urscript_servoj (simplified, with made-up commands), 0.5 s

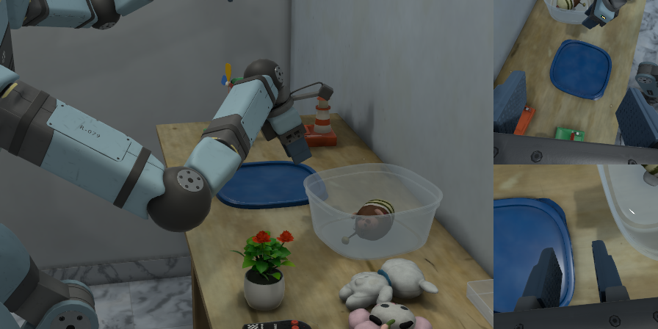R joints 59 15 -63 88 -143 91 54, 682 -44 129, 42 2 -91, 7 -100 1, 35. L joints 68 49 -42 92 108 -80 140, 654 285 397, 18 -76 -62, -98 -20 -4, 94. Torso joints 266. Camera 289 -1543 725, 18 91 -37, 98 -19 0
right: servoj([1.0255, 0.2688, -1.0958, 1.5302, -2.4896, 1.5871, 0.9406])
right: rq_move(161)
left: servoj([1.1844, 0.8492, -0.7372, 1.6114, 1.8789, -1.3929, 2.4410])
left: rq_move(0)
set_torso([0.266])

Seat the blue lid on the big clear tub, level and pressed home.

right: servoj([0.9391, 0.2379, -1.1512, 1.5133, -2.5818, 1.5298, 1.0533])
